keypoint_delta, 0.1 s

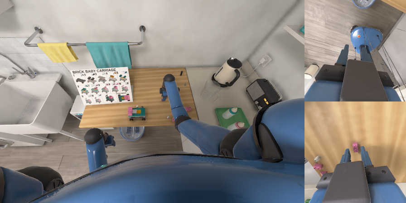R 96 781 508, -8 100 -1, -7 0 100, 34. L -271 742 123, 0 100 0, 98 0 17, 40. Base. Head -10 59. Camera 833, 0 86 51, 100 0 0

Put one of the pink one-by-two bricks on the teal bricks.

R500503500500500500500500500 L500500500 B500500500 E499500
